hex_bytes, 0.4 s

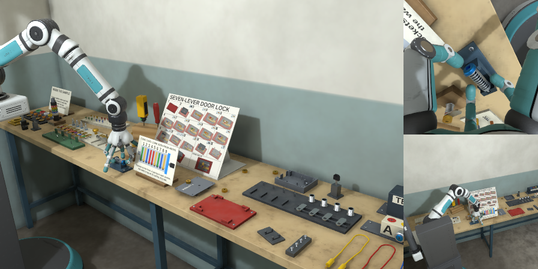R -371 712 1618, -1 100 2, -72 -2 69, 54, tips 0 -31 132, 113 -37 129, 25 34 140, -19 26 133, -113 -37 129. Base. Camera 750, -2 35 94, 100 5 0

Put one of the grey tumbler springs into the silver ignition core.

805804756800800800B4B8008008008008008007C37B07AF800800800800800800800800800
